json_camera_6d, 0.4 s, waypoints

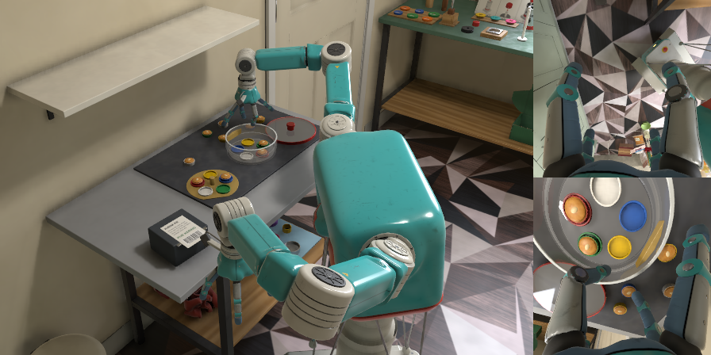R -63 -201 2015, 1 82 58, -52 -49 70, 45, tips 0 -29 123, 95 0 110, 0 29 124, -95 0 110. L -64 252 1271, 0 82 58, -8 -58 81, 126, tips 0 73 123, 73 0 123, 0 -73 123, -73 0 123. Base. Camera 1081, 0 -82 -57
{"right": {"position": [-0.063, -0.201, 2.015], "rotation": [-0.852, 0.312, -0.421, -0.524, -0.486, 0.700], "gripper": 0.045, "thumb": [0.000, -0.029, 0.123], "index": [0.095, 0.000, 0.110], "middle": [0.000, 0.029, 0.124], "ring": [-0.095, 0.000, 0.110]}, "left": {"position": [-0.064, 0.252, 1.271], "rotation": [-0.997, 0.041, -0.063, -0.075, -0.576, 0.814], "gripper": 0.126, "thumb": [0.000, 0.073, 0.123], "index": [0.073, 0.000, 0.123], "middle": [0.000, -0.073, 0.123], "ring": [-0.073, 0.000, 0.123]}, "base": [0.000, 0.000, 0.000]}

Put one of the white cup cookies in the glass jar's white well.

{"right": {"position": [-0.154, -0.225, 2.114], "rotation": [-0.900, 0.264, -0.346, -0.435, -0.515, 0.739], "gripper": 0.045, "thumb": [0.000, -0.028, 0.123], "index": [0.097, 0.000, 0.109], "middle": [0.000, 0.029, 0.124], "ring": [-0.095, 0.000, 0.109]}, "left": {"position": [-0.064, 0.252, 1.271], "rotation": [-0.997, 0.041, -0.063, -0.075, -0.576, 0.814], "gripper": 0.126, "thumb": [0.000, 0.073, 0.123], "index": [0.073, 0.000, 0.123], "middle": [0.000, -0.073, 0.123], "ring": [-0.073, 0.000, 0.123]}, "base": [0.000, 0.000, 0.000]}
